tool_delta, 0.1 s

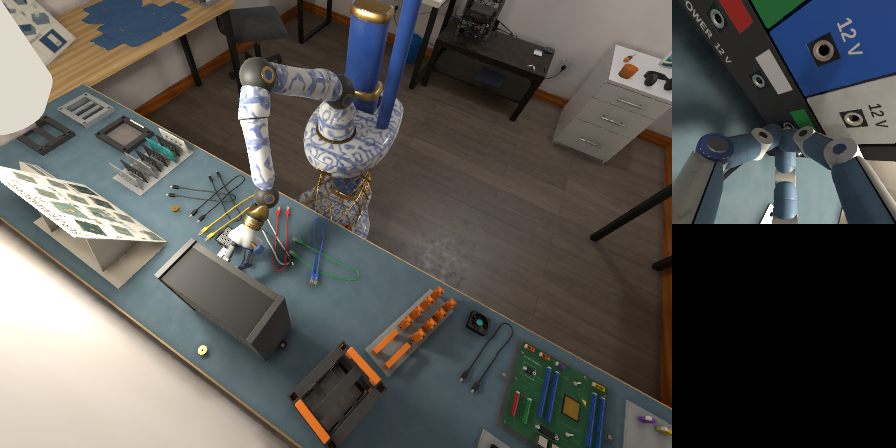R -266 885 367, -44 53 -72, -88 -42 23, 0, tips 0 -9 146, 2 1 144, -8 6 145. Base. Camera 953, 6 85 52, 100 -7 0

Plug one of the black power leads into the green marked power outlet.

R500500501500500500507t500515491i485491488m518488487 B500500500
